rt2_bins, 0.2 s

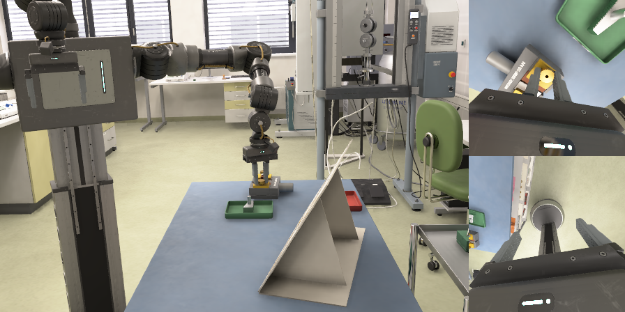R 379 -80 413, 0 0 -100, 0 -100 0, 110. L 275 548 65, 0 0 -100, -13 -99 0, 25. Base. Camera 1673 -184 562, -88 40 -25, 42 90 -4

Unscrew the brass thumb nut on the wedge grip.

0 128 128 128 128 128 128 0 128 128 128 128 128 214 255 128 128 128
